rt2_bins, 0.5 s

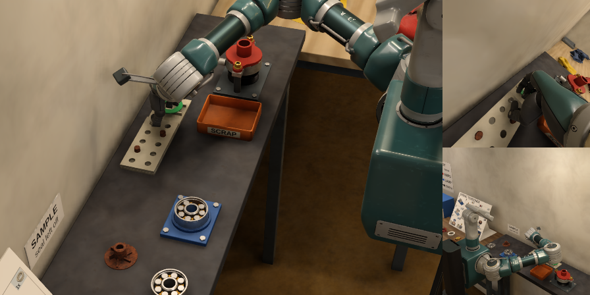R 579 -145 30, 19 2 -98, 39 -92 5, 10, tips 18 29 106, 18 65 107, 6 44 74, -10 40 66, -22 39 60. Camera 81 957 1025, 22 -71 -67, -95 -31 1

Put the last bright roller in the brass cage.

0 131 130 113 128 128 128 227 128 128 128 128 128 128 128 128 128 128 128 128 128 128 128
